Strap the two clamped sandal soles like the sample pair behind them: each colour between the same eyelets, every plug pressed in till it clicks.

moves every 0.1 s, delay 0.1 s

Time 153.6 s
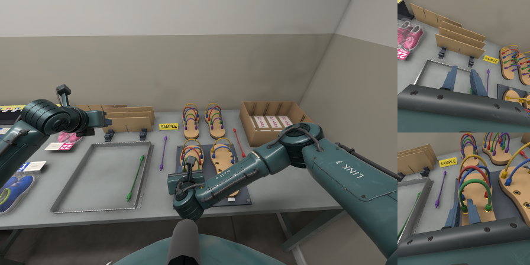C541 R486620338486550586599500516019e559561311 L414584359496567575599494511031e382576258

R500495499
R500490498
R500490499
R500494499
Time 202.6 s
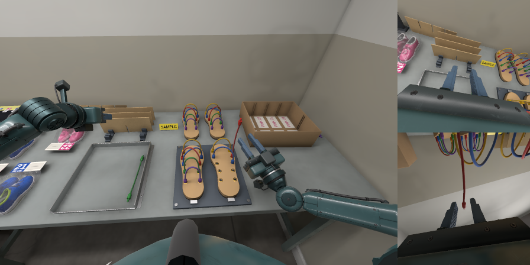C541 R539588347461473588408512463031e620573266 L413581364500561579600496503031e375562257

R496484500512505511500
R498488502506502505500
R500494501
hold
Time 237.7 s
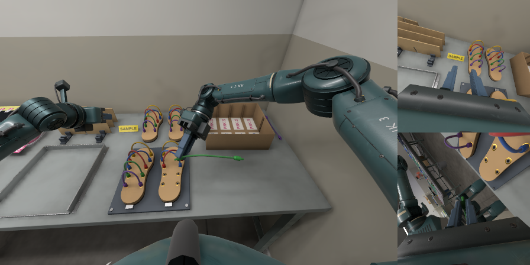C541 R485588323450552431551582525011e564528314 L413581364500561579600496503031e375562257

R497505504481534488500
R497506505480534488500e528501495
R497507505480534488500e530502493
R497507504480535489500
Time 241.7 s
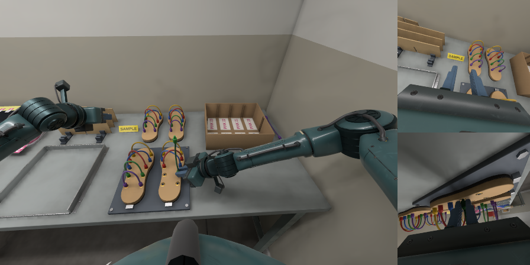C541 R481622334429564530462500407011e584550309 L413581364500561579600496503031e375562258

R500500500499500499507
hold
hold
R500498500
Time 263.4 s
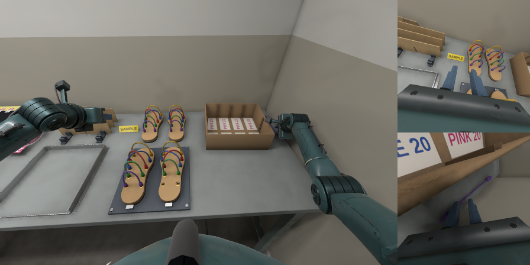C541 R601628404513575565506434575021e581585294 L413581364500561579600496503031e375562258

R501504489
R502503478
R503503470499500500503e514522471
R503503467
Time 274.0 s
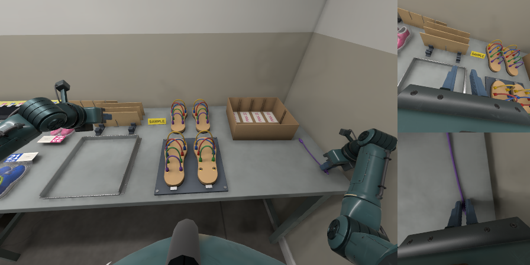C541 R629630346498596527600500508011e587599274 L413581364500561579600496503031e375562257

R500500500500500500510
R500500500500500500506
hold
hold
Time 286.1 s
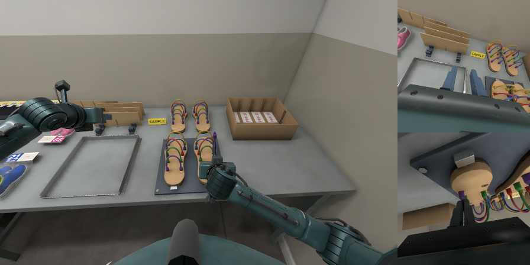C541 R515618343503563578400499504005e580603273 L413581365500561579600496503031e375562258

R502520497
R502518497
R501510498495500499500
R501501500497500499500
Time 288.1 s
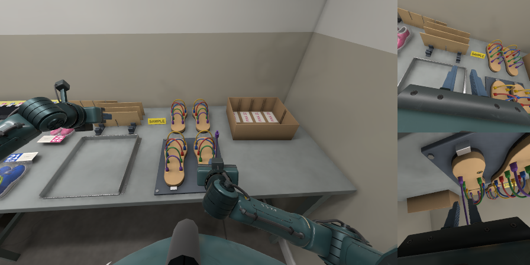C541 R514602333508539592400506506021e580603271 L413581364500561579600496503031e375562258

R498468493541504494500e503499501
R497472494542504496500e500499503
R497475495540503497500e497498505
R498477498537502499500e495496509
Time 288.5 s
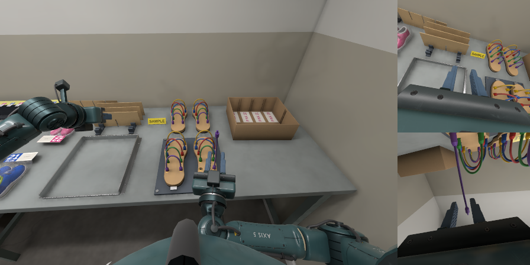C541 R513589330514479597401506516030e580603273 L413581364500561579600496503031e375562258

R499479501529501500500
R500480503518501500500
R501486503509501500500
hold
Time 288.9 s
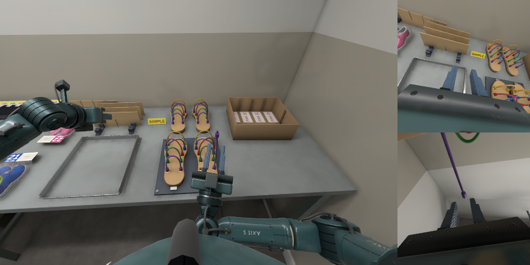C541 R513581331515450585402500518030e579601276 L413581364500561579600496503031e375562257

hold
R500500500500500500500
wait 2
R501500511500500498500
R502500522500500497500
R503500524
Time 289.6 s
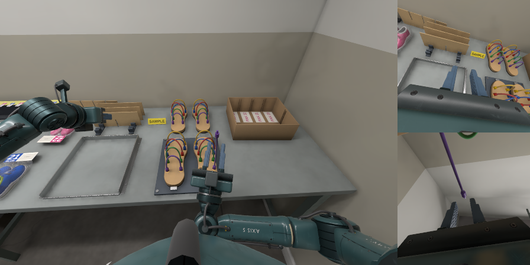C541 R513581333515450585402501518030e579601277 L413581364500561579600496503031e375562258

R503500520499500499470
R502499511
R501500504
hold
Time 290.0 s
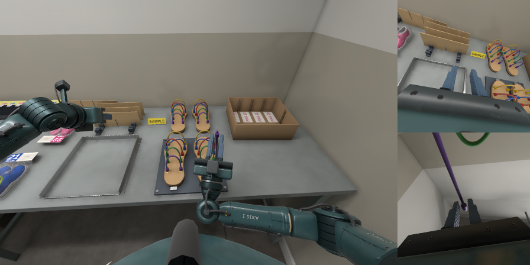C541 R514581341514450585402503518013e579599280 L413581364500561579600496503031e375562257

hold
hold
R499501499500500498500
R493503499499501491500e501497504
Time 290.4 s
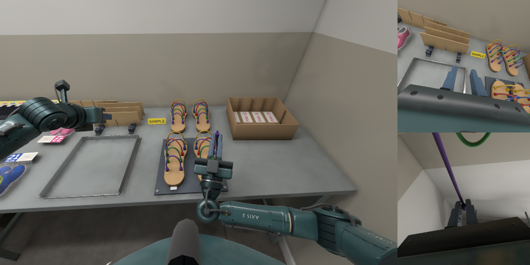C541 R514581342514450585402504518011e579599280 L413581364500561579600496503031e375562257

R486505499497502483500
R480508498495503474500
R475510497495504466500
R474512496496504461500e503495506
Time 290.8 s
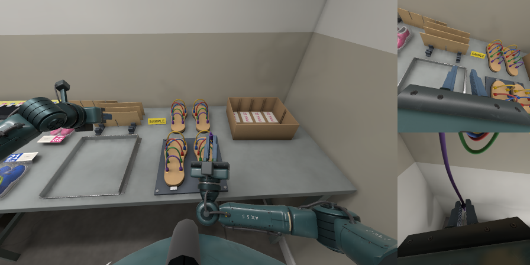C541 R507584341501452587409535521011e580597281 L413581364500561579600496503031e375562257

R476514496497505459500e505493507
R479515496499504458500e506493506
R482517495500503458500e508492505
R485518495501502458500e511491505
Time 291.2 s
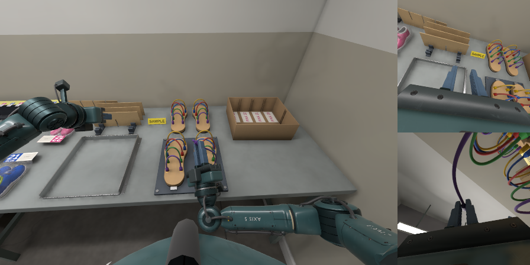C541 R498589339481459589441578523011e581595283 L413581364500561579600496503031e375562258

R488519495501502458500e512490505
R492520494501501458500e513488506
R494520493500500458500e514486507
R497518494499499457500e513484508
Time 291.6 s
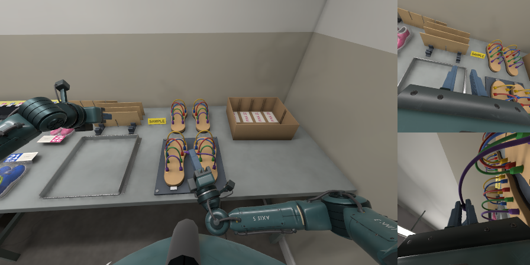C541 R493598336460479589508596526011e587589287 L413581364500561579600496503031e375562258

R500518494499499457500e511483509
R503518492498498458500e507483511
R505517492497499458500e503482514
R508516492496499458500e495483516
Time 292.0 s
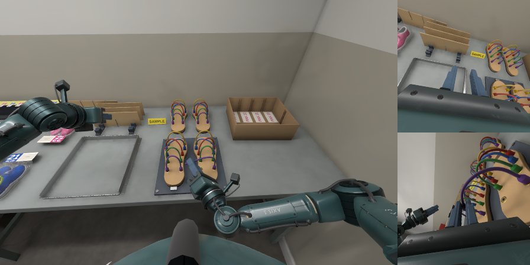C541 R493606333454510588563573525011e591582292 L413581364500561579600496503031e375562257

R510516492495500458500e490484518
R512515492494501460500e485487518
R513512493494502463500e481489516
R511509494496502471500
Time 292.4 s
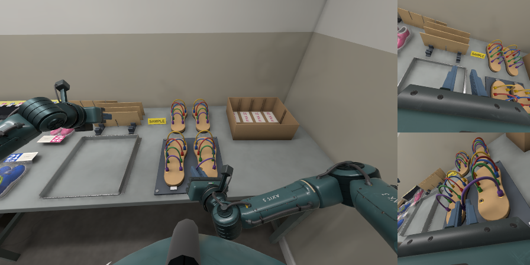C541 R498613329470541586595525521011e585575299 L413581364500561579600496503031e375562257

R508506496497502479500
R505503498498501489500
hold
hold
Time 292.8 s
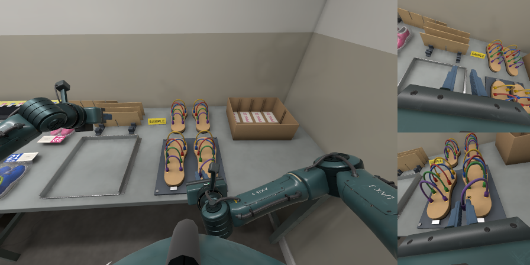C541 R501615328483550585598500519011e581575301 L413582364500561579600496503031e375562257

hold
hold
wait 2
R501501512
R502501524
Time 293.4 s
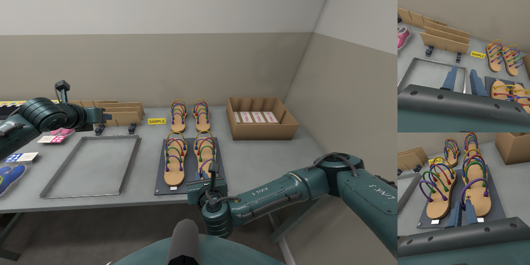C541 R501615330483550585598500519011e582574301 L413581364500561579600496503031e375562258

R502503528
R502505526
R500506517
R499507508
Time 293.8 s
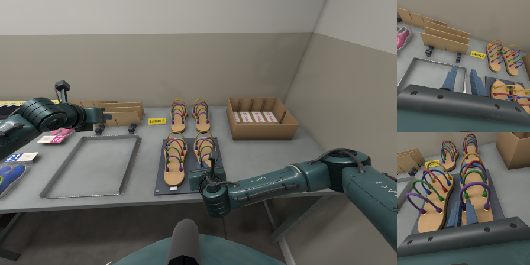C541 R502617340483550585598500519011e583572302 L413581364500561579600496503031e375562257

R499508503
R500507501
R501509500
R501511498
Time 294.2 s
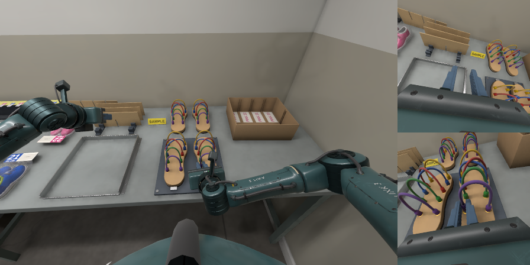C541 R501620341483549585598500519012e583573302 L413581364500561579600496503031e375562258

R501512498
hold
R501506499
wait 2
R501503499
R500500500498500499510
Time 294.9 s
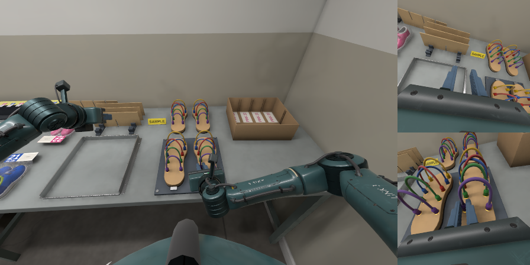C541 R501621341483549586598500519012e583574301 L413581364500561579600496503031e375562258

R500500500499500499507
hold
hold
R500498500
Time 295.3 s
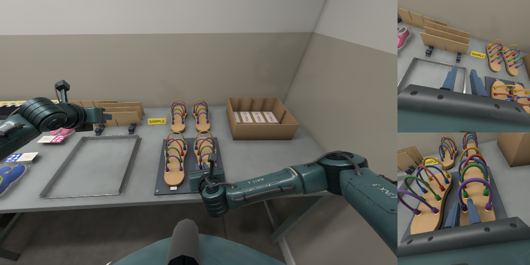C541 R501621341483550585598500519019e582574301 L413581364500561579600496503031e375562258

R500493499
R500488499
R500489499
R500492500
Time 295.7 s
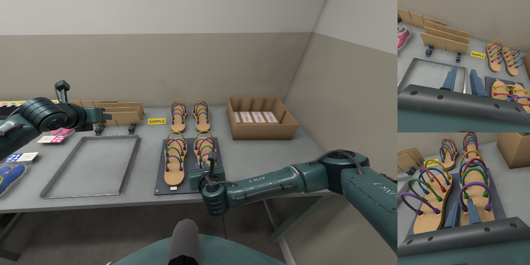C541 R501618341483550585598500519019e583572302 L413581364500561579600496503031e375562257

hold
hold
hold
R500500500500500500482
hold
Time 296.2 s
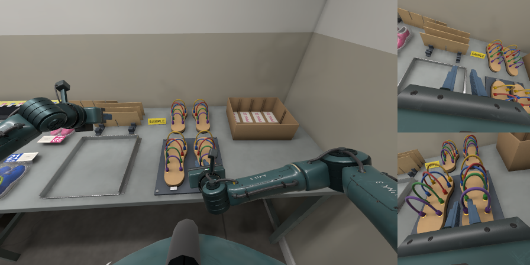C541 R501616341483550585598500519019e583572302 L413581364500561579600496503031e375562257

hold
hold
hold
hold
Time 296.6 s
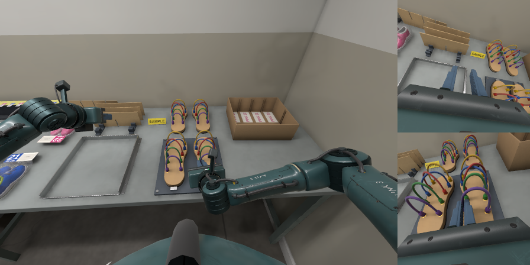C541 R501616341483550585598500519005e583572302 L413581364500561579600496503031e375562257

R500506500499500500500
R501515500498500500500
R501520499497500499500
R502521499
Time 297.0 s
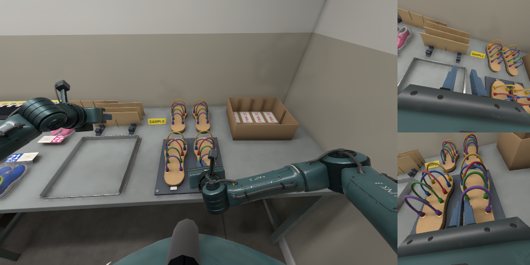C541 R501618341483549585598500519005e583573302 L413581365500561579600496503031e375562258

R502519499
R503519498495500498500
R503519497494500498500
R503519497
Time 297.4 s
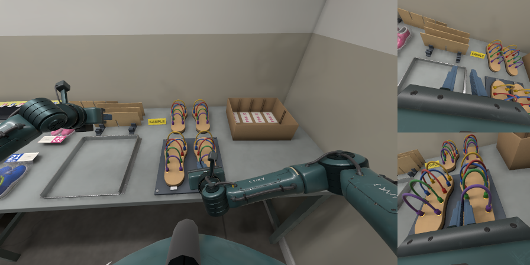C541 R501619341483548586598500519005e583573302 L413581365500561579600496503031e375562258

R502514498495500499500e499499502
R501504500497500499500
R499500501
R499501501
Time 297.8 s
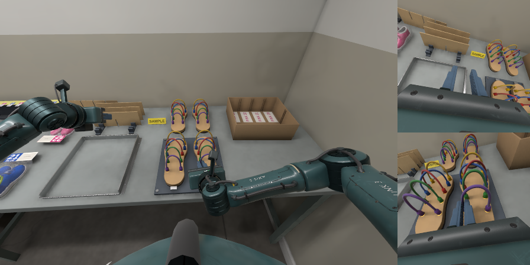C541 R501617341483550585598500519005e583571302 L413581364500561579600496503031e375562258

R500502500500500500500
hold
hold
hold
R499502500499500500511
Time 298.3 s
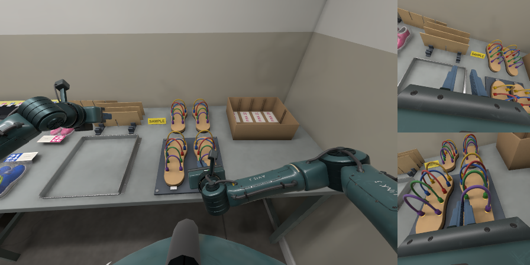C541 R501617341483549585598500519005e582572302 L413581364500561579600496503031e375562258

hold
hold
hold
R502497494500500500505
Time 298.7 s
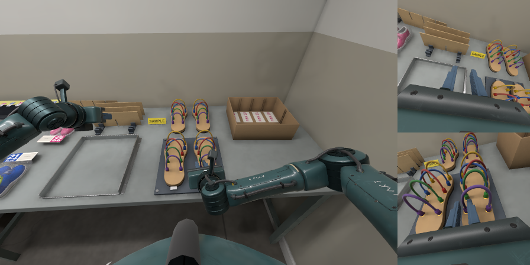C541 R501618341484550585598500519016e582572302 L413581364500561579600496503031e375562258

R504491484
R504480476500500502500
R502467472501501505500
R497458476502503510524
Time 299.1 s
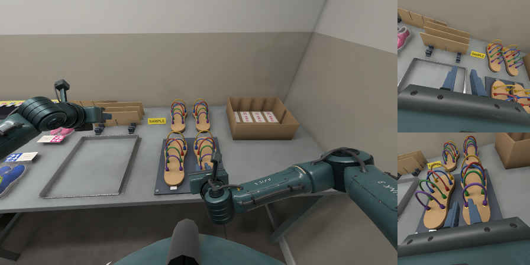C541 R502611333482549585598502519021e584571302 L413581364500561579600496503031e375562258

R490453486502505516500
R487457495502505517500
R489468499502504514500
R493481500502502509500
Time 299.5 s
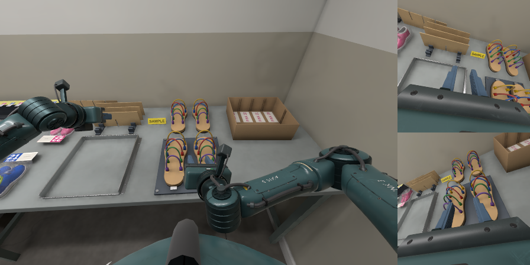C541 R498591327477542588596525513045e581571303 L413581364500561579600496503031e375562258

R497492501
hold
hold
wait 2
R500501500500500500540
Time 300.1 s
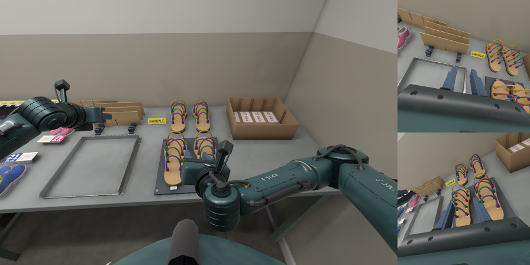C541 R497589328477540588595528512045e581571303 L413581364500561579600496503031e375562258

R500500500500500500540
R500500500500500500540
R500500500500500500540
R500500500500500500533
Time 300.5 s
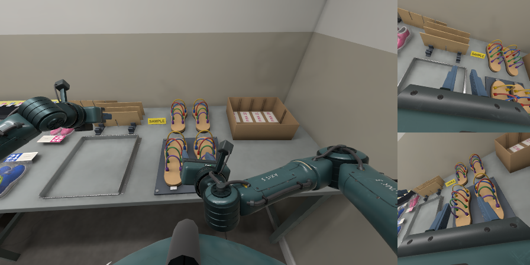C541 R497589328477540588595528512072e581571303 L413581364500561579600496503031e375562258

hold
hold
hold
hold
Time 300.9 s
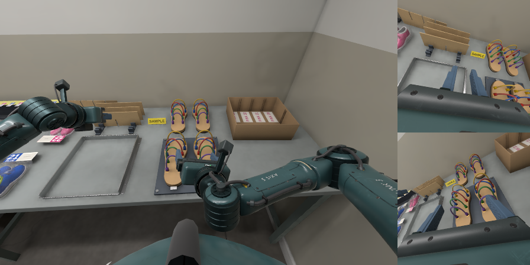C541 R497589328477540588595528512100e581571303 L413581364500561579600496503031e375562258

hold
hold
hold
hold
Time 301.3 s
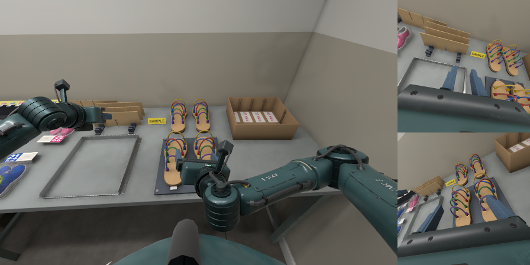C541 R497589328477540588595528512100e581571303 L413581364500561579600496503031e375562258

hold
hold
hold
hold
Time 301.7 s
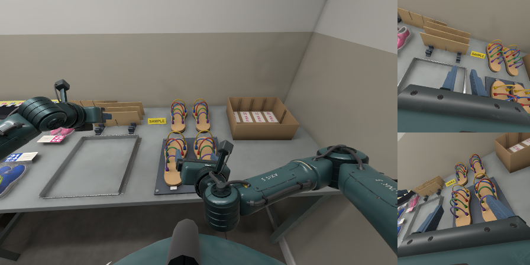C541 R497589328477540588595528512100e581571303 L413581364500561579600496503031e375562258

done
